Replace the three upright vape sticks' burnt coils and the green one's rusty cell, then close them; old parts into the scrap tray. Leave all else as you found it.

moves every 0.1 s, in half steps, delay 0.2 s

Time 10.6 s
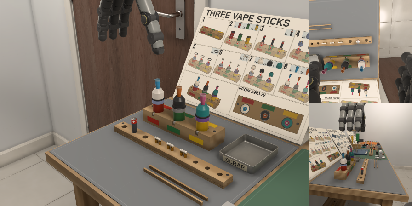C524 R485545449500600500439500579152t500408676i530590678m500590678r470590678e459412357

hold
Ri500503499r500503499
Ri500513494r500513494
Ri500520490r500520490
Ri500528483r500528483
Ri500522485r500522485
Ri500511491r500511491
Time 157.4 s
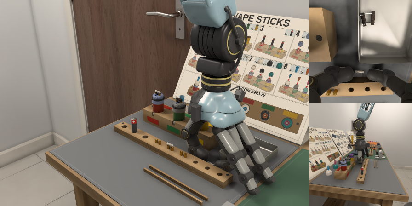C524 R527607410497600493565496424024t500475658i530622659m500522660r470625657e485437380

R500500500m500495500
Rt500503500m500495500
Rt500503500m500495500
Rt500503500m500495500
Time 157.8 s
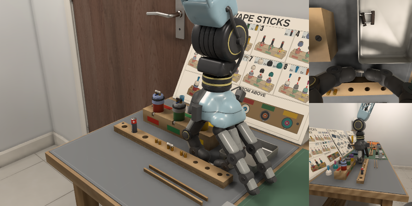C524 R527607410496600493565497424014t500480658i530624657m500517660r470625657e486437380

Rt500499500m500499500
Rt500501499i500496503m500496498r500496503
Rt500501498i500493506m500496497r500493506
Rt500503499i500492506m500495498r500493506
Ri500493506r500492506
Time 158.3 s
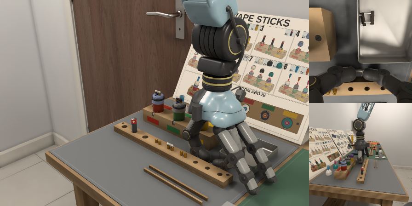C524 R527607410496600493565497424011t500480658i530622659m500514660r470623658e485437380

Rt500503499i500492506r500492506
Ri500493505m500496498r500492506
Ri500492505r500492505
R500498500i500492505r500494504
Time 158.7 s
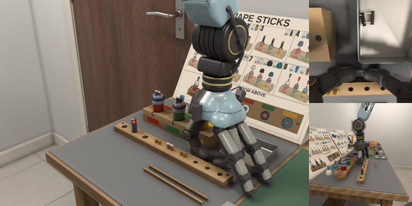C524 R527606410497600492565497424011t500480658i530615665m500514660r470613666e485437380

R500492500
R498482499503500499500
R498466499503500497500i500496503r500498501
R499450502502496494500
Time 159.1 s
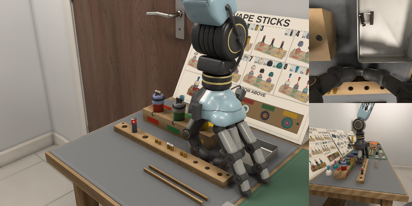C524 R527605410497600492565496424011t500480658i530608669m500514660r470607670e484436380

R497434514505478491500
R492424525511458489500
R490420532515440489500
R490426537520430488500
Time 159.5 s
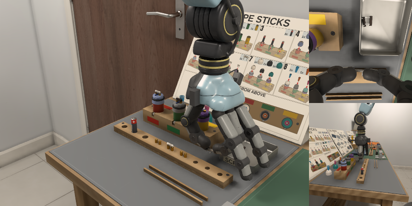C524 R527593412503600497574495432010t500480658i530606671m500514660r470605671e476426372

R493446536521436491500
R494464532519448496500e514482441
R495476530518452498500e521490452
R493484529520454499500e531498454
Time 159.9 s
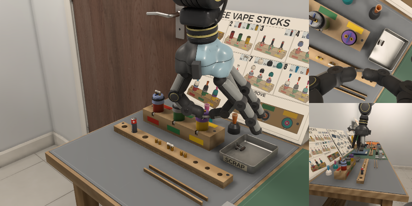C524 R525579420509599513596495473010t500480658i530606671m500514660r470605671e474418358

R494490526521456502500e544506453
R496494526520458503500e554514454
R497496531519458505500e562520455
R495500530521456508500e569530460
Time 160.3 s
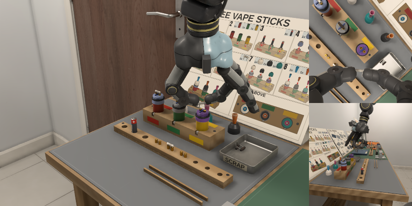C524 R523576426503596528600495507010t500480658i530606671m500514660r470605671e481419349

R494504532522454511500e575538460
R495510535521452512500e587552463
R496520537524448516500e595566477
R497530535523448518500e591574499
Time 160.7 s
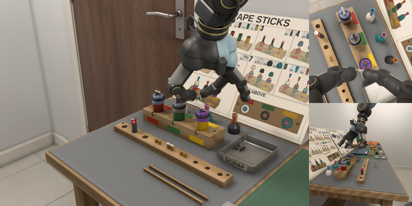C524 R521576434486591540591496540010t500480658i530606671m500514660r470605671e496426342

R500538523516462513500e573568505
R500538511510478508500e555554502
R499522502e531530497
R498506499503498503500e510510497
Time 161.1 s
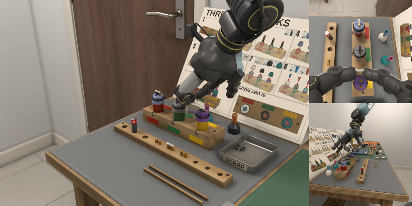C524 R520582440464583543574497567010t500480658i530606671m500514660r470605671e511439342

R498500499e501502498
Re501502498
hold
hold
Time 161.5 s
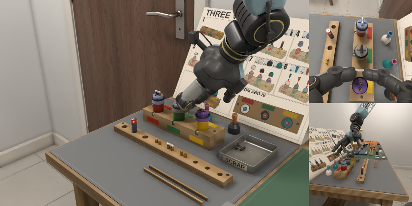C524 R520584440462582544572497569010t500480658i530606671m500514660r470605671e512441342

R502504501503500503500
R504510500508500507500
R508512497509500510500
R506506496508500507500
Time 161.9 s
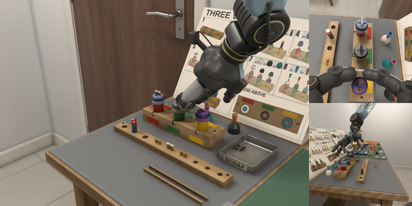C524 R520584440460580545572497569010t500480658i530606671m500514660r470605671e515443340

R503504497
R501502496
R504500495498500499500
R504498495497500497500
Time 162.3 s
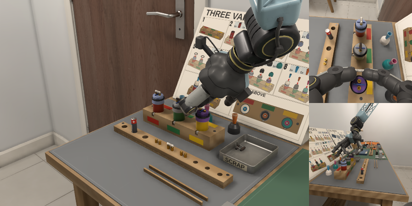C524 R521586440457576548572497569010t500480658i530606671m500514660r470605671e518446337

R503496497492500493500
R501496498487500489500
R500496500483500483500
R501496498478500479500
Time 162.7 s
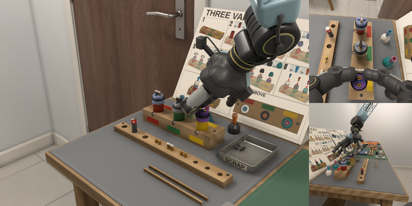C524 R522585439460580545572497569010t500480658i530606671m500514660r470605671e514442341

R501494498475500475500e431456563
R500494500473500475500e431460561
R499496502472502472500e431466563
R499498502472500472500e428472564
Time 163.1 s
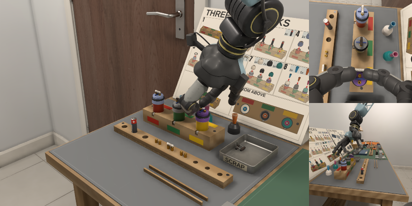C524 R523585438473591532572497570010t500480658i530606671m500514660r470605671e501434353

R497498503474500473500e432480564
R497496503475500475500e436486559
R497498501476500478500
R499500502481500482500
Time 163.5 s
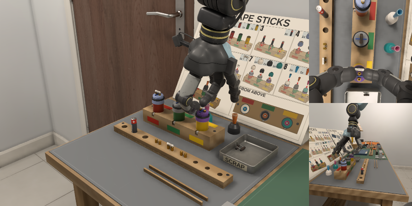C524 R523584438491599514572497569010t500480658i530606671m500514660r470605671e488429365

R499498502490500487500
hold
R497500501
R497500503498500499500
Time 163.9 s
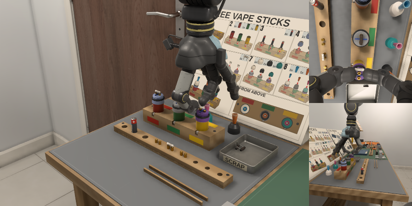C524 R523584438502600503572496570010t500480658i530606671m500514660r470605671e480428372

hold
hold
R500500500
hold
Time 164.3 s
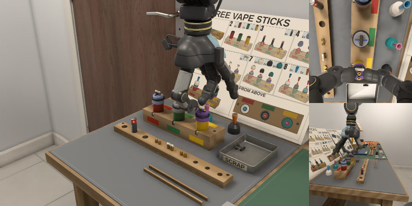C524 R523584438502600502572497570010t500480658i530606671m500514660r470605671e480428373

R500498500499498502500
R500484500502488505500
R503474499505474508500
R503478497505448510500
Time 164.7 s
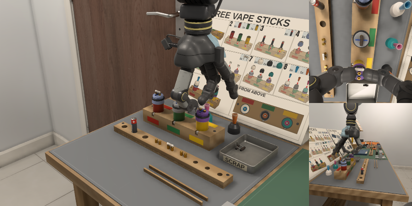C524 R523583438501600503569498572010t500480658i530606671m500514660r470605671e481428371

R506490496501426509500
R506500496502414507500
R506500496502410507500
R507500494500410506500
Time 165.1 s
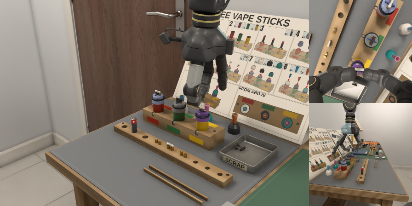C524 R523580438493600503525499597010t500480658i530606671m500514660r470605671e490430363

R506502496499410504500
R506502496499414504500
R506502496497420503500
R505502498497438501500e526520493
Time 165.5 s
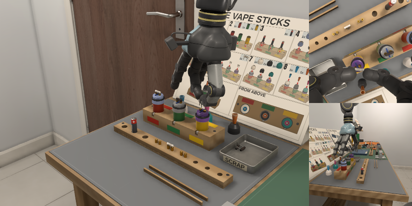C524 R524580436489599496458499591010t500480658i530606671m500514660r470605671e499435359

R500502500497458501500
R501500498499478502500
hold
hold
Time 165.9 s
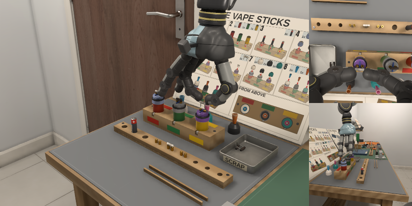C524 R525580436490599491429500571010t500480658i530606671m500514660r470605671e503438358

hold
R499502502
R499506502
R500508500
R500506500
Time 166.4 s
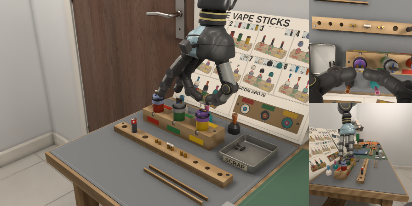C524 R525581436490599491429499571010t500480658i530606671m500514660r470605671e504439358

R500506500
R500506500
R500506500
R500506500
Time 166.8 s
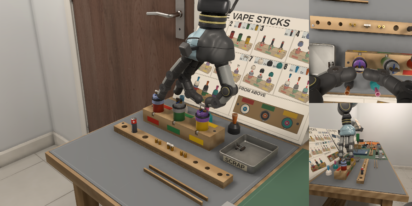C524 R525582436490599491429499571010t500480658i530606671m500514660r470605671e504439359

hold
R500502500
hold
hold
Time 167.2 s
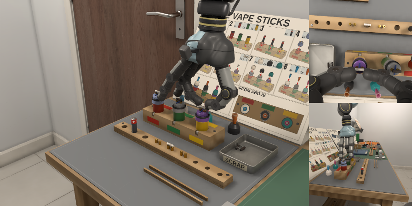C524 R525583436490599491429499571010t500480658i530606671m500514660r470605671e505440359

Rt500502499m500498499
Rt500500501m500499500
R500500500499500497500t500499500m500501500
hold
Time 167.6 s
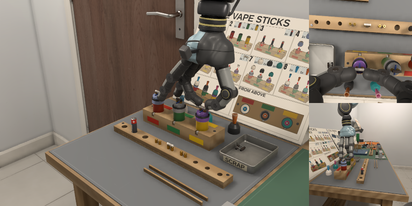C524 R525584436490599491429499571010t500480658i530606671m500514660r470605671e505440359

R500498500500500500500t500498500m500502500
Rt500496500i500509494m500506500r500510494
Rt500493500i500514490m500509500r500514491
Rt500495500i500515489r500515489
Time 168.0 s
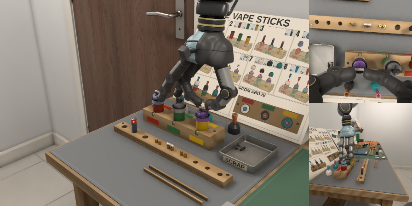C524 R525583436491599491429500571013t500479659i530606671m500515660r470605671e504440359

R500490500503500497500t500498499i500510492r500510492
R499480497507500494500i500506495r500506494
R497466497507500492500r500504497
R498458499510500491500i500502498
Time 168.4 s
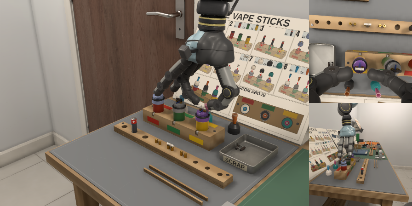C524 R525582436492599492429500571026t500474658i530622660m500524660r470622660e502437358

R500460500510500491500
R499470497507500492500i500501499
R498486499
hold
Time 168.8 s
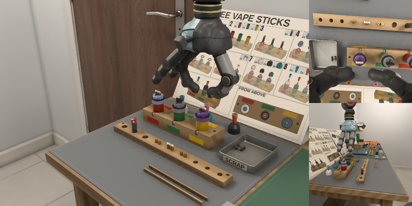C524 R525574436499600499429500571026t500474657i530624657m500524660r470624657e496430353

hold
hold
Rt500499501
Rt500492508m500508507
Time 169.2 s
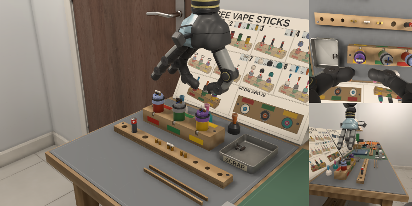C524 R525573436500600500429500571026t500474658i530625657m500524660r470624657e495429353

Rt500474518m500528517
Rt500451520m500551519
Rt500446511m500556509
hold
Rt500476497m500518497
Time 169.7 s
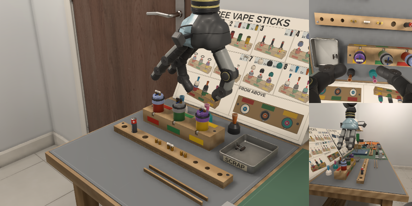C524 R525573436500600500429500571098t500441678i530625657m500563681r470624657e495429353

Rt500488497
hold
R500498500t500500499m500498500
R499494502t500504500m500494500
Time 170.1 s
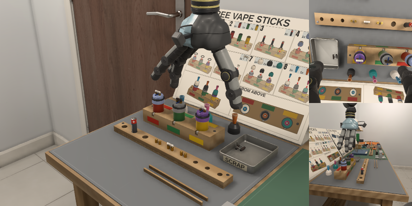C524 R525573436500600500429500571152t500409677i530625657m500590678r470624657e495429353

R497490503t500507500m500492500
R496490505t500509500m500491500
R493492506t500510499m500490499
R487498512t500509499m500490499
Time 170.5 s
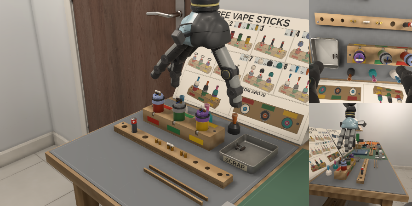C524 R524572436500600500429500571145t500414677i530625657m500583678r470624657e495429353

R480504518t500507500m500490500
R479506522500502500500t500506500m500490500
R479508522t500506500m500489500
R478508519t500507499m500488500
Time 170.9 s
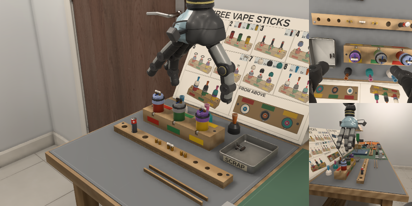C524 R521572440500600500430500571122t500424676i530625657m500570678r470624657e494429356

R478508519t500508499m500488500
R479506520t500508499m500489500
R480506518t500508500m500489500
R481506516t500509500m500489500
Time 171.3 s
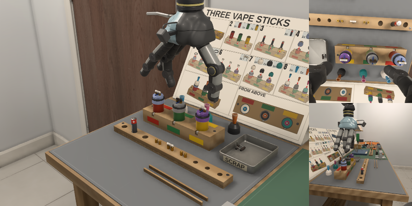C524 R517573444500600500430500572100t500433676i530625657m500556678r470624657e493430360

R483506515t500510500m500488500
R492506510t500510500m500488500
R496506505t500510500m500488500
R497506503t500509500m500488500
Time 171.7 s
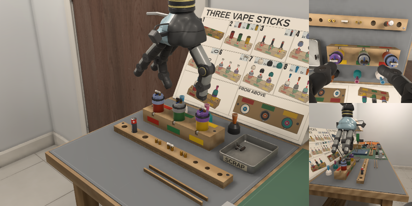C524 R513575448500600500430500571077t500442676i530625657m500542678r470624657e492431363

R497506503t500510500m500488500
R497506501t500511500m500495500
R497504501t500512500m500495500
R497504501t500512500m500497500
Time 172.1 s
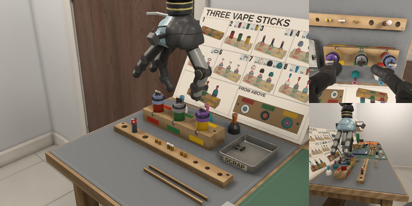C524 R512576448500600500430500571052t500453676i530625657m500528678r470624657e492432364

R499504502t500512500
R499504502t500512500
Rt500501499i500499501m500496499r500499501
Rt500501499i500494505m500493498r500496504
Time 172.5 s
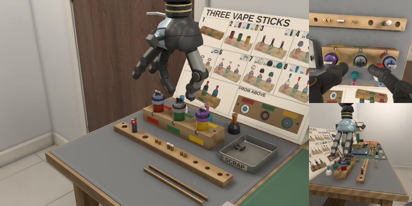C524 R512577449500600500430500572035t500466676i530625657m500525678r470624657e492432364

Rt500502500i500501500m500500501r500500499
Rm500502501
Rt500503501
R500502500t500500501i500501499m500500499
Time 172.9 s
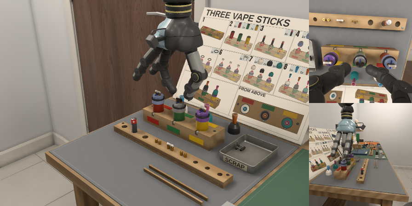C524 R512577449500600500430500572028t500470675i530623659m500521678r470621661e492432364

R500510500t500503500m500501500r500503497
R500520500r500503497
R498522499t500502500r500503497
R498516499t500502500m500499500r500507494
